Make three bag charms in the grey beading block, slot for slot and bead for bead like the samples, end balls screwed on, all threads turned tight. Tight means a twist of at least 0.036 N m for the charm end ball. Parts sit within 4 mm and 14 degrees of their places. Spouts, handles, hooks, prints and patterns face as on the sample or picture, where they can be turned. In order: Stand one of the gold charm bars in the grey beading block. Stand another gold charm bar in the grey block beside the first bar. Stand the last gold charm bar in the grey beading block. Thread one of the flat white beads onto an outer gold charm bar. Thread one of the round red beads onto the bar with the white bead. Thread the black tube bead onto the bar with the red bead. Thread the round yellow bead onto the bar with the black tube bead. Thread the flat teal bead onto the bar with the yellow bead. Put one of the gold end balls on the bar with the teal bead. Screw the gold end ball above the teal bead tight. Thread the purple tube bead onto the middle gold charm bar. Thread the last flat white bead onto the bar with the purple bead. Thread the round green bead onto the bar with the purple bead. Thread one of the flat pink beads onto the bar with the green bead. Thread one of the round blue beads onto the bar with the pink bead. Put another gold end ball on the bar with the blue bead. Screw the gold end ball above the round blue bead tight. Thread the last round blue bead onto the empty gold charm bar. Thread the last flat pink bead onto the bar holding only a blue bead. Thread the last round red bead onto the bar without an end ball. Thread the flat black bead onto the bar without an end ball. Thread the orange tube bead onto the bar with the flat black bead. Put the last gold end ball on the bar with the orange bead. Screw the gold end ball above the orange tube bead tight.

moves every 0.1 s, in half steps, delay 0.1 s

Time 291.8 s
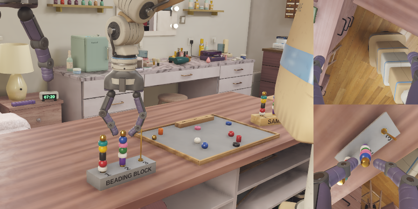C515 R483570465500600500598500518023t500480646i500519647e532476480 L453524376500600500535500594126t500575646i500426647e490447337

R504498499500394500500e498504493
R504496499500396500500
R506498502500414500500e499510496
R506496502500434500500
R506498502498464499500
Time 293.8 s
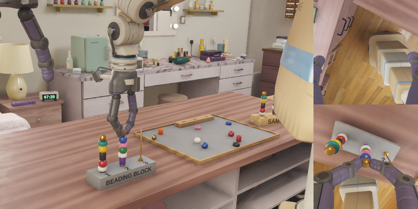C515 R483570465500600500560500580007t500488645i500512645e532478480 L453524376500600500535500594126t500575646i500426647e490447337

R504498499500606500500
R506498502500606500500
R506498500500606500500t500521489i500468482
R506498502500606500500e501512492
R506496502500606500500i500469482
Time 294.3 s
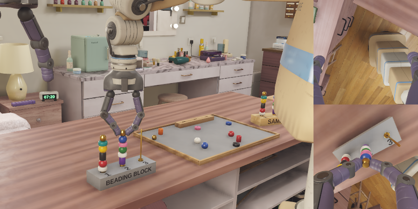C515 R483570465500600500600500506008t500488645i500512645e532482480 L453524376500600500535500594126t500575646i500426647e490447337

R506496502500606500500e498504493
R506498500500608500500e498498493
R506496502502608501500
R506496502500606500500e498504493
R506498500500602500500e499496491
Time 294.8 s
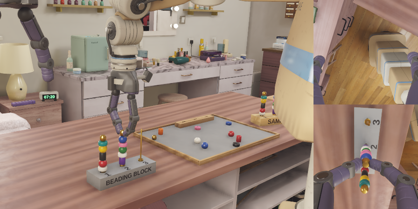C515 R483570465500600500552500415008t500488645i500512645e532483480 L453524376500600500535500594126t500575646i500426647e490447337

R506496502500588500500
R506496502500564500500
R506498502500536500500
R506498500500512500500
hold
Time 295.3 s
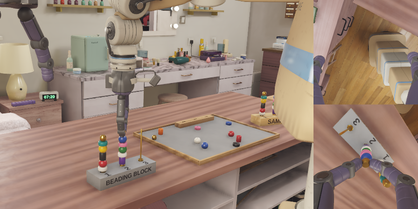C515 R483570465500600500495500400008t500488645i500512645e531483480 L453524376500600500535500594126t500575646i500426647e490447337

hold
R506496502500512500500
R506496502500524500500e498496495
R506498500499530502500
R506496502500528500500
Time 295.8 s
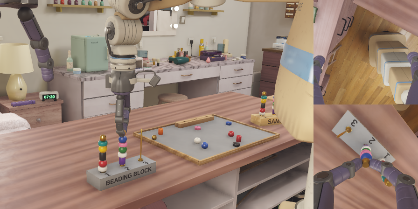C515 R483570465500600500484500401008t500488645i500512645e532482480 L453524376500600500535500594126t500575646i500426647e490447337

R506496502500518500500
hold
hold
hold
R506498502500510500500
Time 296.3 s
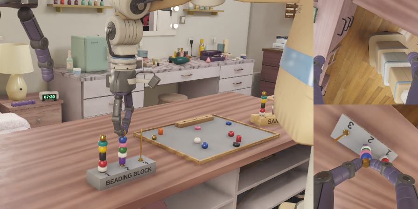C515 R483570465500600500474500403008t500488645i500512645e532483480 L453524376500600500535500594126t500575646i500426647e490447337

R506498502500520500500
R506496502500524500500e499496491
R506496502500522500500
R506498500
R508498501500506500500
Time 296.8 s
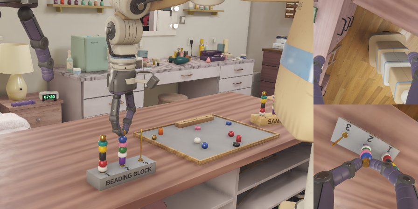C515 R482570465500600500459500409008t500488645i500512645e531482480 L453524376500600500535500594126t500575646i500426647e490447337

hold
hold
R506496502500510500500
R506496502500520500500
R504498499501526503500
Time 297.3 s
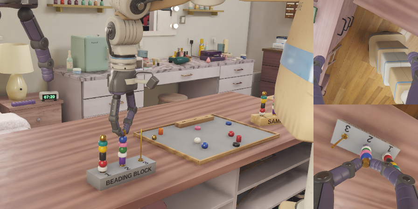C515 R483570465501600500454500411008t500488645i500512645e531483480 L453524376500600500535500594126t500575646i500426647e490447337

R506498500501524503500e501498498
R506496502500516500500
hold
hold
R506496500
